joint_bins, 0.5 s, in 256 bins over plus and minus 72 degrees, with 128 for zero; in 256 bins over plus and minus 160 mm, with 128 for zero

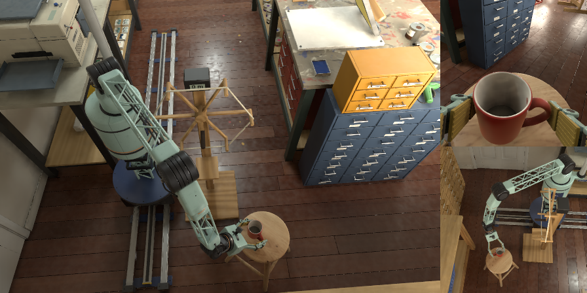R joints 57 84 79 -99 -51 21, 713 -573 546, 68 36 -63, 47 -88 0, 113. Torso joints 151. Camera 539 -1071 2117, 0 56 -83, 100 -4 -3

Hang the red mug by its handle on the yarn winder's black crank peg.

129 121 138 122 126 123 144 128
